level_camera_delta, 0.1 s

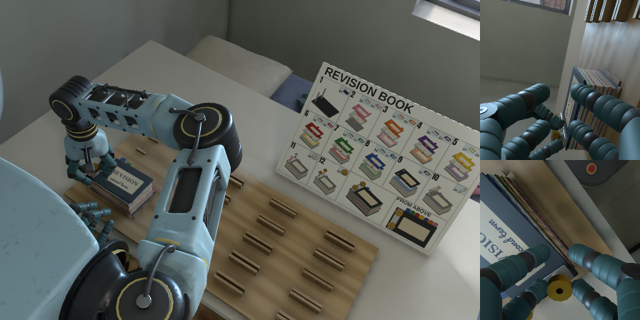R -251 807 612, 0 100 0, -95 0 -32, 14, tips 19 -16 131, 19 15 131, -19 18 132, -19 -18 132. L -212 792 491, 53 10 85, 10 98 -18, 17, tips 19 17 131, 19 -16 131, -19 -16 131, -19 16 131. Base. Camera 897, 7 77 64, 100 -9 0

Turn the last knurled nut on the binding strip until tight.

R490501499500567500501t500500500i500500500m500495498r500506498 L500500500500500500501t500500500i500500500m500500500r500500500 B500500500
